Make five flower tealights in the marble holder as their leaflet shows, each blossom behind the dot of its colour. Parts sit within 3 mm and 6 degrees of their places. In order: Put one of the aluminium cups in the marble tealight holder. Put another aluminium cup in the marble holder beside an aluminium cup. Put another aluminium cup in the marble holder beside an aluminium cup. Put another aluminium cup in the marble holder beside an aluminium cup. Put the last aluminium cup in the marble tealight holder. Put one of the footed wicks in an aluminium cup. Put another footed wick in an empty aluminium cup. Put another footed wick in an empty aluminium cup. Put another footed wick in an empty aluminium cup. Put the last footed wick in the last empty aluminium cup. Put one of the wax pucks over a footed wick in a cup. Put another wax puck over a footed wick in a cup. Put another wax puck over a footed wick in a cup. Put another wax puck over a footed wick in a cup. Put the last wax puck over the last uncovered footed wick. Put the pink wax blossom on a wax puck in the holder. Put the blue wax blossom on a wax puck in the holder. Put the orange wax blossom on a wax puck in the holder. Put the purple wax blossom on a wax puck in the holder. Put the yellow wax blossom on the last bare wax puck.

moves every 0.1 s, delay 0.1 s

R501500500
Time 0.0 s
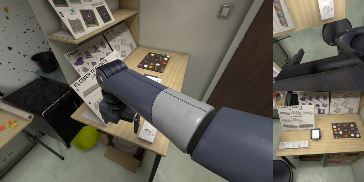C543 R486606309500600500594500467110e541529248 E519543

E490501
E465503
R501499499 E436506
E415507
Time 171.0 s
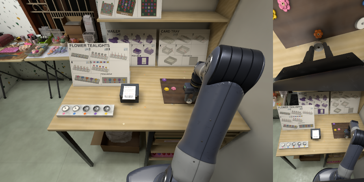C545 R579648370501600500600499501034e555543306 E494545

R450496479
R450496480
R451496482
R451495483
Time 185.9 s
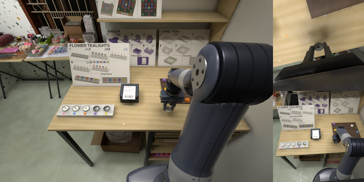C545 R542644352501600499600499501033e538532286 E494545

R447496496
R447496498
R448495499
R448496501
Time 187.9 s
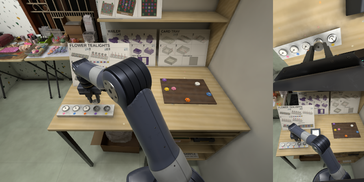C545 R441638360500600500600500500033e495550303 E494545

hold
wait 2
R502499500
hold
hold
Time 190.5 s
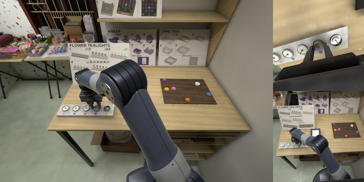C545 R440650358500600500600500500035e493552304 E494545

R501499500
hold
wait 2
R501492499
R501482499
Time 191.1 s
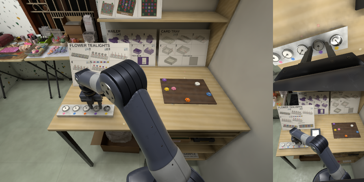C545 R440650358500600500600500500044e493552304 E494545

R503468500501501500500
R506457502501502500500
R512454504501502500500
R520458507502502500500
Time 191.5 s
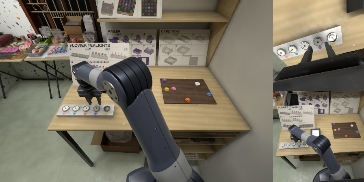C545 R441638358500600501600500499044e496548301 E494545

R530474510502503499500
R539490512
R546500515501502500500
R551504517502503500500
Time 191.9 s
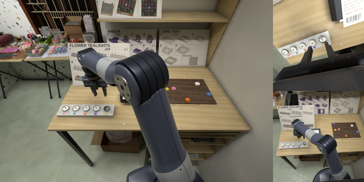C545 R453626363501600503600499495044e505543298 E494545

R552506517502503499500
R552506517502503499500
R552506518502503499500
R551506517502503499500
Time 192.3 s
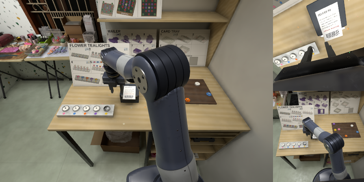C545 R475628370501600506600499491044e514540299 E494545

R551506517502502499500
R552505517503502500500
R552506517503503500500
R552506517502503499500
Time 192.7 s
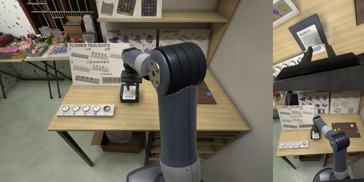C545 R498631378502600509599499487044e522539300 E494545

R552506518502503499500
R552506518502503499500
R552506517502503499500
R551506517502503499500
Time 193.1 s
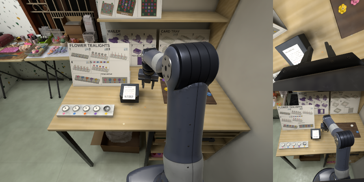C545 R520634387503599511598499483044e530540304 E494545

R550506517502503499500
R551506517503503499500
R551506517
R552506517502502499500
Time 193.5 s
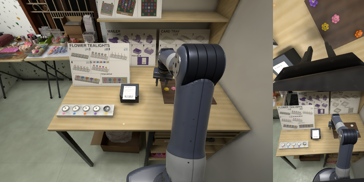C545 R542637395504599514598499478044e538543310 E494545

R551506517502503499500
R551506517503503499500
R550506516503503500500
R550505516502503500500
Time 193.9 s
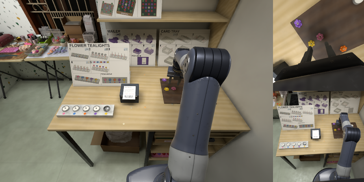C545 R565640403505598517597499475044e547549316 E494545

R552505517502503499500
R551506517502503499500
R551506517502503499500
R551506517502503499500
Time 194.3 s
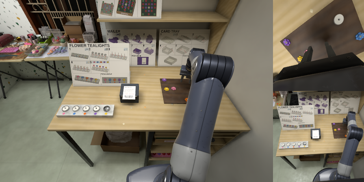C545 R587643411506598519596500470044e558558323 E494545

R548507516503502499500
R544507514503502499500
R531507510
R517507506501501500500
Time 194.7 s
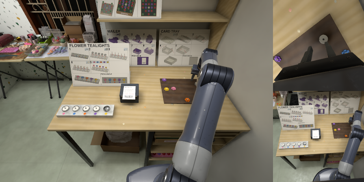C545 R608646418508597522594500467044e569572330 E494545

R507504502
R502500500
hold
hold
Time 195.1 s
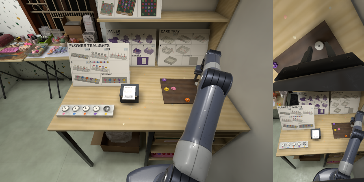C545 R613648420508597523594501466044e572577332 E494545

hold
hold
R498499499
hold
R498499499
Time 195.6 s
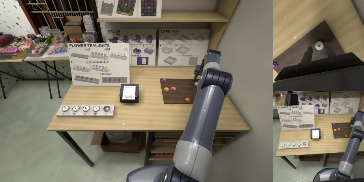C545 R613649420508597523594500466044e572577332 E494545

hold
hold
hold
R500502499
R500507499
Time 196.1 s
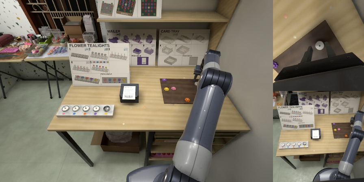C545 R612649420508597523594500466044e571576331 E494545

R500510499
R500511498
R500510498
R500507499
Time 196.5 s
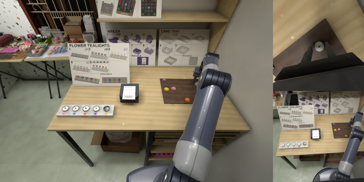C545 R612653420508597523594500466044e572578332 E494545

hold
R500500499
R500499499500500500497
hold
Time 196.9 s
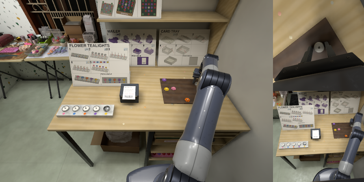C545 R613655420508597523594500466044e572578332 E494545

hold
R499499499500500500497
hold
R500499499500500500497
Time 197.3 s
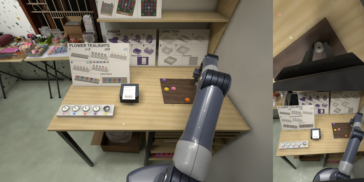C545 R612655420508597523594500466038e572578332 E494545

hold
R500499499500500500497
hold
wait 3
R498492499
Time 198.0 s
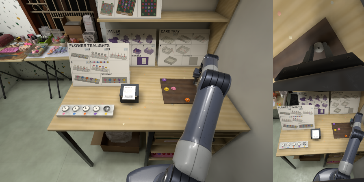C545 R613655420508597522594500466034e572579332 E494545

R495486498
R483482493501499499500
R470484488
R460485484500498500500
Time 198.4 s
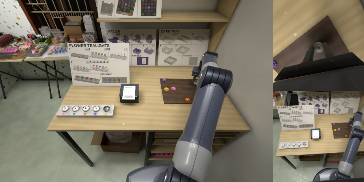C545 R607650418508597523594500467034e570573330 E494545

R454489482499497500500
R452490481500497500500
R451490481500497501500
R451490481500497501500
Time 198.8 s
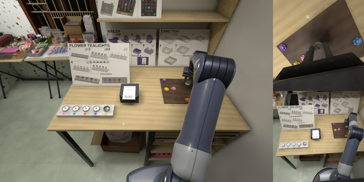C545 R587645410507597524596500471034e559558323 E494545

R452490481500497500500
R452490481500497500500
R452490481499497500500
R451490481499497500500
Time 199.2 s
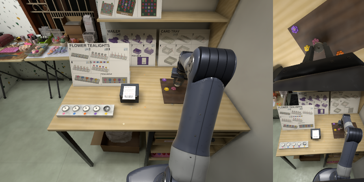C545 R566641402506597524597500475034e549548315 E494545

R451490481500497501500
R452491481500497501500
R452491481500497500500
R452490482500497500500
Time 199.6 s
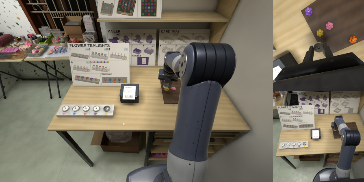C545 R545637394505597524598500479034e539541306 E494545

R452490482500497501500
R452491481499497501500
R452491481499497500500
R452490481500497500500
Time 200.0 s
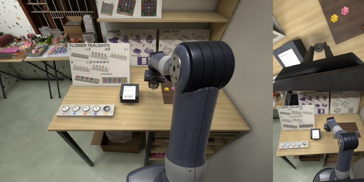C545 R523633386504597524599500484034e532537299 E494545

R453491481500497501500
R452491482500497501500
R451491482500497501500
R452490481500497501500
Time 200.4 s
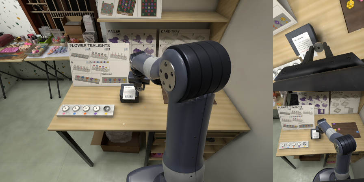C545 R502629378503597524599500488034e526535293 E494545

R452490481500497501500
R452491481500497500500
R453491482500497500500
R452491482499497501500
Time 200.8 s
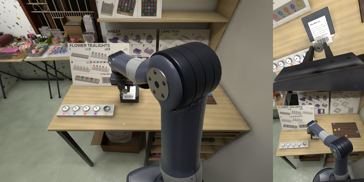C545 R481625369502597525600499492034e520534289 E494545

R453492483499497501500
R459500484500497500500
R466511486500497500500
R477525491500498501500
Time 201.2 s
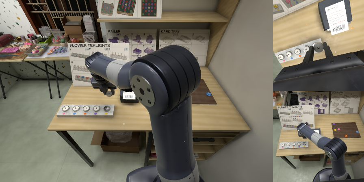C545 R461624362502597524600499497034e513536288 E494545

R486534495500498501500
R494530497500498501500
R499519498
R502508499
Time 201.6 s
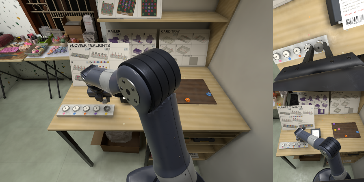C545 R455637360500597524600500499034e507539291 E494545

R501502500
hold
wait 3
R502499500
R503499500
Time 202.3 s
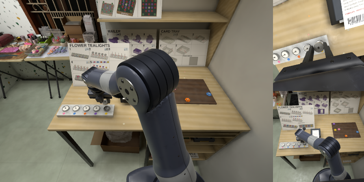C545 R455638360500597524600500500034e506539292 E494545

hold
hold
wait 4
R501503498
R501506496
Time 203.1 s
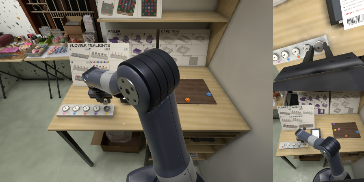C545 R456638360500597524600500499034e506539292 E494545

R500507497
R500508498
R501511499
R501512499
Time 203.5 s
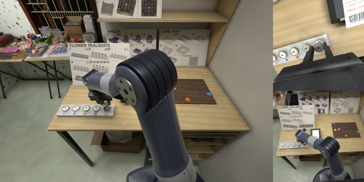C545 R456641359500597524600500500034e505540293 E494545

R501513499
R501513499
R501511500
R501507500
